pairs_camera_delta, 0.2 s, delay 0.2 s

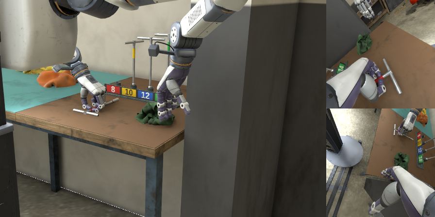R 32 14 1108, 22 97 -1, -57 14 81, 96, tips 15 -12 123, 21 106 124, 4 106 125, -13 107 122, -28 104 102. L -256 15 1439, -3 96 29, -88 -16 44, 0, tips 18 -36 105, 19 -54 107, 6 -43 72, -10 -40 64, -22 -39 57. Camera 439, 3 -96 -29

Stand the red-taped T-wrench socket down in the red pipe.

R: position x=+0 y=+0 z=+0 thumb thumb_x=+0 thumb_y=+0 thumb_z=+0 ring ring_x=+0 ring_y=+0 ring_z=+0 | L: position x=-1 y=-7 z=-1 rotation rx=-1.9 ry=-0.4 rz=+1.0 grip=+1 thumb thumb_x=+3 thumb_y=-16 thumb_z=-10 index index_x=+4 index_y=+16 index_z=-11 middle middle_x=+0 middle_y=+0 middle_z=-5 ring ring_x=+0 ring_y=+0 ring_z=-4 little little_x=+1 little_y=-1 little_z=-3
